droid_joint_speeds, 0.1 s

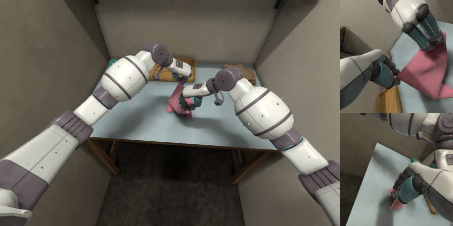R joints 46 33 -40 105 66 -71 -25, 630 -48 952, 3 7 -100, 36 93 8, 0, tips 22 51 150, 29 72 153, 6 68 152. L joints 59 22 -45 84 63 -64 -56, 801 -7 983, 41 -2 -91, -6 100 -5, 0, tips 20 -48 154, 33 -62 155, 6 -57 153. Torso joints 554. Base. Camera 124 6 1528, 63 5 -78, 8 -100 0

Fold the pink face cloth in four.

[0.06, 0.04, 0.07, 0.17, -0.01, -0.13, 0.30, 1.00, 0.000, 0.000, 0.000, 0.000, 0.000, 0.000, 0.000, 0.000, 0.000, 0.02, 0.03, 0.01, 0.16, -0.11, -0.02, 0.14, 1.00, 0.000, 0.000, 0.000, 0.000, 0.000, 0.000, 0.000, 0.000, 0.000, 0.000, 0.000, 0.000, 0.00]
